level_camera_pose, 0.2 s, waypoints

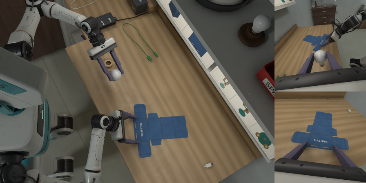R 125 1356 349, 65 76 7, 11 0 -99, 115. L 20 1205 573, 49 60 -63, -79 -1 -61, 53. Base. Camera 1373, 9 92 38, 100 -10 0
R531839337565576507511500401115 L505801393549560437421499439053 B500500500

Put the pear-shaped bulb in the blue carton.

R524839343561579505509500400111 L508800384549563440423499436045
